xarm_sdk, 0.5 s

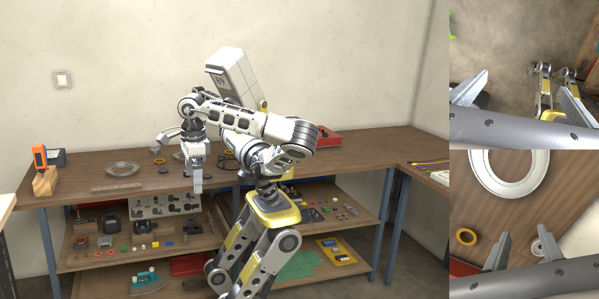R 77 -760 143, 0 0 -100, 70 -72 0, 42. L 321 346 344, 0 0 -100, 0 -100 0, 110. Base. Camera 493 1274 789, -25 -90 -35, -96 27 1
right.set_servo_cartesian([77.2, -759.6, 142.7, 180.0, 0.2, 44.2])
right.set_gripper_position(326)
left.set_servo_cartesian([321.3, 345.7, 344.1, -180.0, 0.0, 0.1])
left.set_gripper_position(850)
base.move(0.0, 0.0, 0.0)

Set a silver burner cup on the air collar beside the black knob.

right.set_servo_cartesian([76.8, -759.4, 143.0, 179.9, 0.2, 44.2])
left.set_servo_cartesian([320.9, 346.0, 344.1, -180.0, 0.0, 0.1])
base.move(118.3, 0.4, 0.2)
